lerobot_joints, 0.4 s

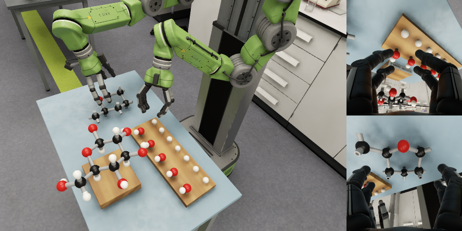R joints -6 7 71 17 138 142 -101, 509 -95 107, -28 19 -94, -57 -82 0, 126, tips 18 -71 147, 18 70 147, -18 70 147, -18 -70 147. L joints -32 -13 25 111 99 143 88, 431 96 108, 35 24 -91, -57 82 -1, 39, tips 18 27 146, 18 -27 147, -18 -27 147, -18 27 147. Torso joints 733. Base. Camera 781 573 716, -47 -50 -73, -78 62 8
{"right_j1.pos": -6.4, "right_j2.pos": 7.0, "right_j3.pos": 71.1, "right_j4.pos": 17.2, "right_j5.pos": 138.2, "right_j6.pos": 141.6, "right_j7.pos": -101.2, "right_grip.pos": 100, "right_thumb_x.pos": 18.4, "right_thumb_y.pos": -71.0, "right_thumb_z.pos": 146.8, "right_index_x.pos": 18.4, "right_index_y.pos": 70.5, "right_index_z.pos": 146.6, "right_middle_x.pos": -18.4, "right_middle_y.pos": 70.4, "right_middle_z.pos": 146.6, "right_ring_x.pos": -18.4, "right_ring_y.pos": -70.4, "right_ring_z.pos": 146.6, "left_j1.pos": -31.5, "left_j2.pos": -13.1, "left_j3.pos": 25.1, "left_j4.pos": 111.5, "left_j5.pos": 99.2, "left_j6.pos": 143.5, "left_j7.pos": 88.5, "left_grip.pos": 31, "left_thumb_x.pos": 18.4, "left_thumb_y.pos": 27.3, "left_thumb_z.pos": 146.5, "left_index_x.pos": 18.4, "left_index_y.pos": -27.4, "left_index_z.pos": 146.6, "left_middle_x.pos": -18.4, "left_middle_y.pos": -27.4, "left_middle_z.pos": 146.5, "left_ring_x.pos": -18.4, "left_ring_y.pos": 27.4, "left_ring_z.pos": 146.6, "t1.pos": 733.0, "forward.pos": 0.0, "left.pos": 0.0, "turn_left.pos": 0.0}

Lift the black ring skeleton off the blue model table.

{"right_j1.pos": -6.5, "right_j2.pos": 6.9, "right_j3.pos": 68.4, "right_j4.pos": 18.9, "right_j5.pos": 139.9, "right_j6.pos": 139.3, "right_j7.pos": -99.6, "right_grip.pos": 100, "right_thumb_x.pos": 18.4, "right_thumb_y.pos": -71.0, "right_thumb_z.pos": 146.8, "right_index_x.pos": 18.4, "right_index_y.pos": 70.7, "right_index_z.pos": 146.5, "right_middle_x.pos": -18.4, "right_middle_y.pos": 70.7, "right_middle_z.pos": 146.5, "right_ring_x.pos": -18.4, "right_ring_y.pos": -70.7, "right_ring_z.pos": 146.5, "left_j1.pos": -31.4, "left_j2.pos": -13.2, "left_j3.pos": 25.2, "left_j4.pos": 111.5, "left_j5.pos": 99.1, "left_j6.pos": 143.6, "left_j7.pos": 88.2, "left_grip.pos": 31, "left_thumb_x.pos": 18.4, "left_thumb_y.pos": 26.9, "left_thumb_z.pos": 146.2, "left_index_x.pos": 18.4, "left_index_y.pos": -27.1, "left_index_z.pos": 146.6, "left_middle_x.pos": -18.4, "left_middle_y.pos": -27.1, "left_middle_z.pos": 146.6, "left_ring_x.pos": -18.4, "left_ring_y.pos": 27.1, "left_ring_z.pos": 146.6, "t1.pos": 732.9, "forward.pos": -0.1, "left.pos": 0.0, "turn_left.pos": 0.0}
